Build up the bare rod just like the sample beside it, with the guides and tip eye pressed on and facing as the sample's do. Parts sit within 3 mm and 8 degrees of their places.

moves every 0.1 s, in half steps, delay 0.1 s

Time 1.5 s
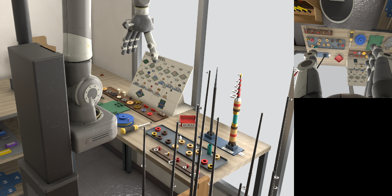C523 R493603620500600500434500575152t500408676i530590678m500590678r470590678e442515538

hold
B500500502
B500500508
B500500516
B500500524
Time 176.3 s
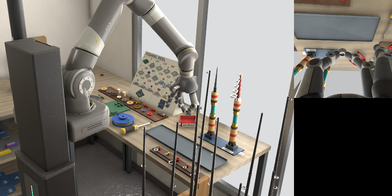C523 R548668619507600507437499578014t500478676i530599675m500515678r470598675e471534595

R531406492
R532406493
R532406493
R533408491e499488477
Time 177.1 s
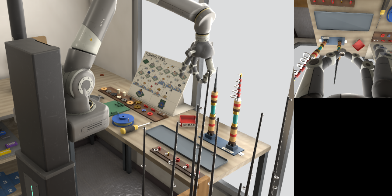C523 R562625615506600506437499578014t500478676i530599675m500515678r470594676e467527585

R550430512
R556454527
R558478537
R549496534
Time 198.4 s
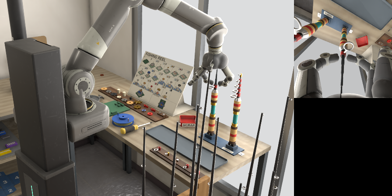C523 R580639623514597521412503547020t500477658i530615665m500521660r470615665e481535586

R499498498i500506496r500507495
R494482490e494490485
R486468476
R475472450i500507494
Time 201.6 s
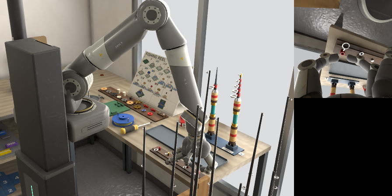C523 R553704546514597522416500555021t500477658i530625657m500521660r470624657e504548546

hold
R500500500
hold
Rt500504500m500496500
Rt500505500m500495500
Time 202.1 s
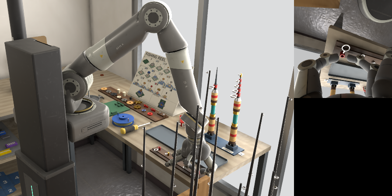C523 R553706546514597522416500555020t500477658i530625657m500521660r470624657e505549546

Rt500505500m500495500
Rt500504500m500495500
Rt500503500m500495500
Rt500503500m500495500
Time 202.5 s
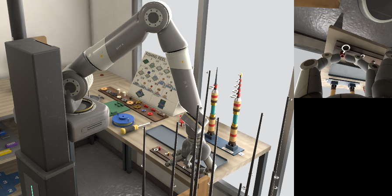C523 R553706546514597522416500555010t500482658i530625657m500515660r470624657e505549546

Rt500504500m500495500
Rt500500499m500498499
Rt500502498i500498502m500495497r500498502
Rt500504496i500493506m500492494r500494505
R500498500i500491508m500491494r500492506
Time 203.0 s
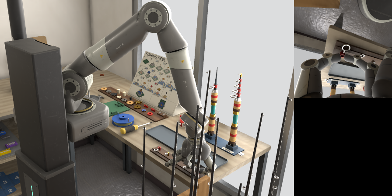C523 R553706546514597522416500555007t500482659i530625657m500513661r470624657e505549546

R500484500t500506497i500491507m500490495r500492506
R500466500i500492506m500491496r500492506
R499452503i500492506r500492505
R500444504i500492505r500492505
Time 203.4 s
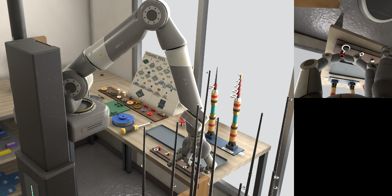C523 R553702546515597522416500555007t500482658i530614665m500512660r470615664e503547547

R505432517i500492505m500491495r500492505
R508422531i500495503r500492505
R509420548i500494503r500492505
R512422560i500494503r500492504
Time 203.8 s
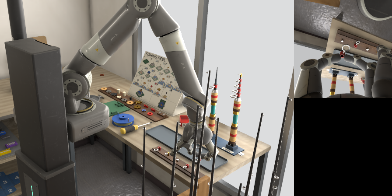C523 R554690548515596522416500555007t500482658i530606671m500512660r470607670e494538554

R513422564r500493504e449466534
R514422566i500495503r500494503
R515422563i500495502
R514424566
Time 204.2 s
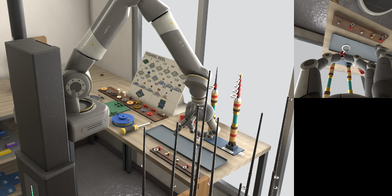C523 R557670563515597522416501555007t500482658i530600674m500512660r470597675e482530563

R514424566
R514422566i500498501r500499500
R514422566
R516424565
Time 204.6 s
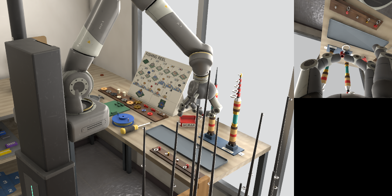C523 R560653577515597522416501555007t500482658i530596676m500512660r470595676e473525567

R516424565
R513424564
R513424564
R514424566
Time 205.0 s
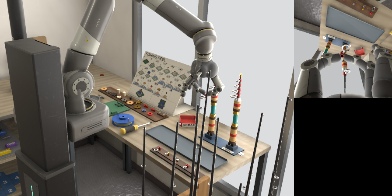C523 R563636592515597521416500555007t500482658i530594677m500512660r470594676e466523570

R517424567
R517426567
R525436566
R534448566e525516520
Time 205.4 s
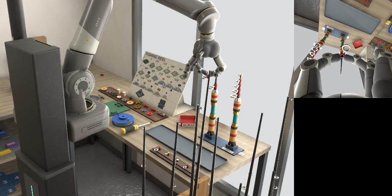C523 R567619606515597521416500555007t500482658i530594677m500512660r470594676e464522573

R543468562
R547484556
R540498546
R532504530
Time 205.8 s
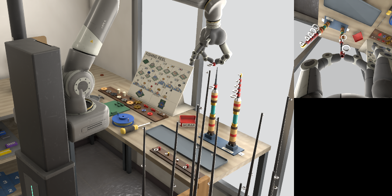C523 R575611619514597521416500555007t500482658i530594677m500512660r470594676e472527579

R519502514
hold
hold
hold
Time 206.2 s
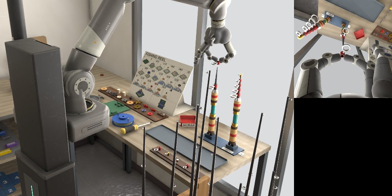C523 R580611624514597521416500555007t500482658i530594677m500512660r470594676e476531582

R497508497500498500500
R496516495497494499500
R497520497
R498520501
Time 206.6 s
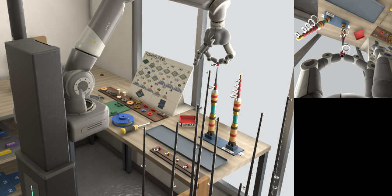C523 R580613623514597522416500554007t500482658i530594677m500512660r470594676e476530582

R500524500
R500530500
R500540500
R500548500
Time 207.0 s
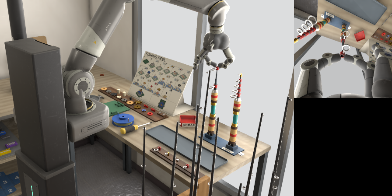C523 R579619623514597521415501552007t500482658i530594677m500512660r470594676e477531583

R500548500
R500544500
R497534499
R498524501
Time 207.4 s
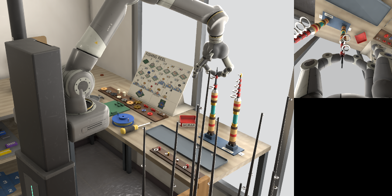C523 R579628623514597521415501552007t500482658i530594677m500512660r470594676e478533584

R500520500
R500518500
hold
R499504498
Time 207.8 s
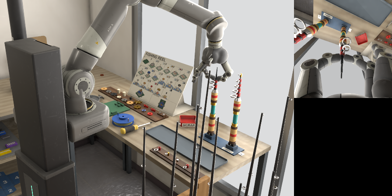C523 R579634623514597521415501552007t500482658i530594677m500512660r470594676e479534585

hold
hold
R500504500500494500500t500508496i500502499m500488494r500502499
R500504500500488500500t500513492i500505497m500480488r500505498
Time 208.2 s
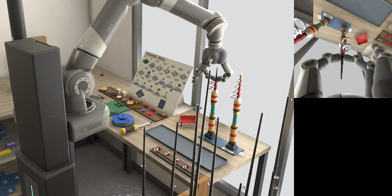C523 R579634623514597521415501552007t500482658i530594677m500512660r470594676e479534585

R500510500t500518489i500504498m500474482r500504498
R500518500501496502500t500518488i500501499r500501500
R498524501i500498501m500473481r500498501e512506497
R500530500r500497501e510506498
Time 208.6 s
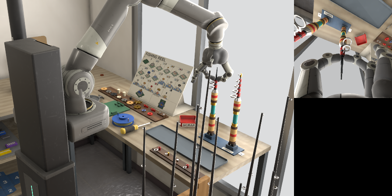C523 R579634623514597522412501547007t500483658i530598675m500513660r470598675e480534585

R500534500t500518489i500498501e510508503
R499536503
R499536503
R498534501
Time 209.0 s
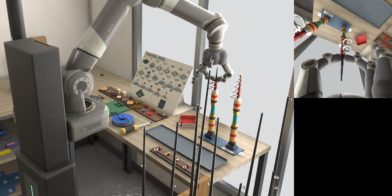C523 R580635623514596523412502547007t500483657i530596676m500513659r470595676e481534584

R498524501
R497514499
R497504499
R497496499
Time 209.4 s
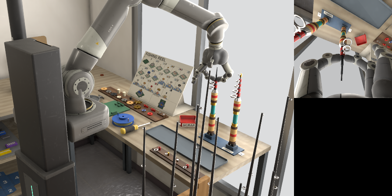C523 R579634623513597522412501547007t500483657i530595676m500513659r470595676e481534584

R500494500
R500492500
R500492500
hold
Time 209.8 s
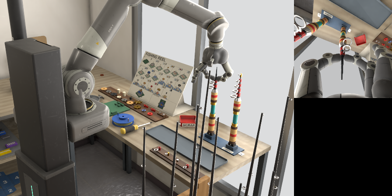C523 R579633623513597522412501547006t500483658i530595676m500513661r470595676e480534584

hold
hold
R499502498
R499506498
R500506500
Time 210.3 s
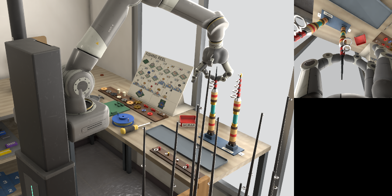C523 R579633623513597522412501547006t500483658i530595676m500513661r470595676e480534584

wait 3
Rt500514492m500478486
Rt500505497m500492496
Rt500499500m500501500
Rt500498500m500502500
Rt500496500m500504500
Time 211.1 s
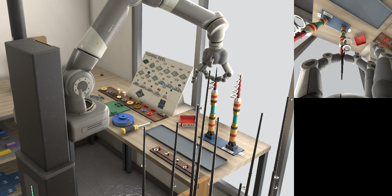C523 R579634623513597522412501547006t500483658i530595676m500513661r470595676e480534584

Rt500495500m500505500
Rt500494500i500514493m500507500r500514493
Rt500496500i500520489r500517491
Rt500498500i500522486r500521488
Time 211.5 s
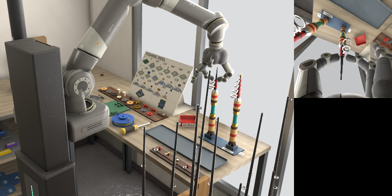C523 R579634623513597522412501547016t500478658i530597675m500518661r470597675e480534584

Ri500515489r500517488
Ri500511491r500513490
Ri500507494
R499496498
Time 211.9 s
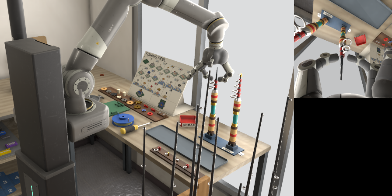C523 R579634623513597522412501547021t500476658i530621660m500521661r470621660e480534584

R494482490i500502498r500502498
R486470477m500500499
R472474453
R458492435
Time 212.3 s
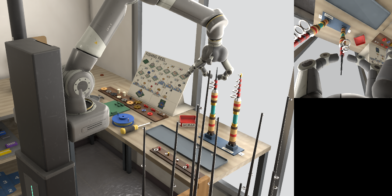C523 R578631621513597522412501547021t500476658i530624657m500521661r470624658e478532582

R445520440500502500500i500501500
R438546454
R433566467498502501500
R431574474499504503500
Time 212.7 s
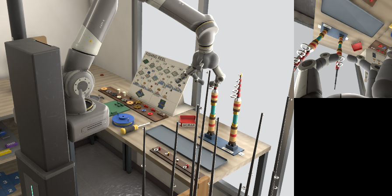C523 R566634609514597522412501548021t500476658i530625656m500521660r470624657e469525576

R431576479501504502500
R431578479e490492487
R433576478500502500500e495496489
R434576475500504500500e500498494
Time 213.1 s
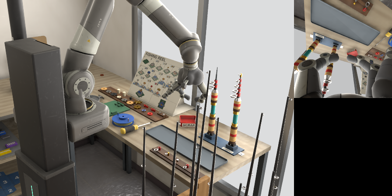C523 R549653603514597522413501550021t500476658i530625657m500521660r470624657e466523573

R431576479501504502500e507502497
R431576479e514504497
R433576478500504500500e521508494
R434574477e531510487
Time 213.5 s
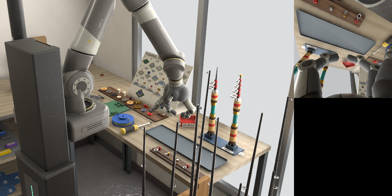C523 R534670598514597522415500552021t500476658i530625657m500521660r470624657e467523572

R442564480500502500500e536512481
R453554485501502502500
R460548486
R470536491e535514470
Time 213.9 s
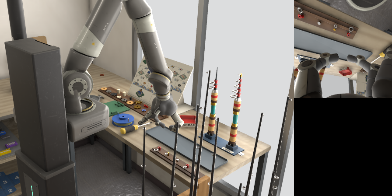C523 R523683595514597522416500554021t500476658i530625657m500521660r470624657e474526568

R482524494500500500500e524512479
R488518498e523510482
R492516497e522510480
R490518496e519510494
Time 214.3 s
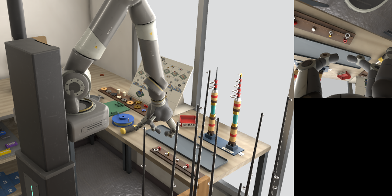C523 R518689593514597521416500555021t500476658i530625657m500521660r470624657e481529563

R488520496501500502500
R488518498500500500500
R490518497
R490518497
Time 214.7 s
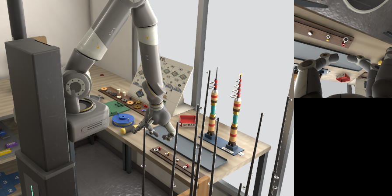C523 R516694593514597522416500555021t500476658i530625657m500521660r470624657e484531565

R494528496500502500500
R497534497
R500524500
hold
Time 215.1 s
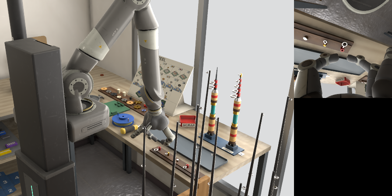C523 R515700592514597522417499555021t500476658i530625657m500521660r470624657e487535575

hold
hold
hold
R500512500
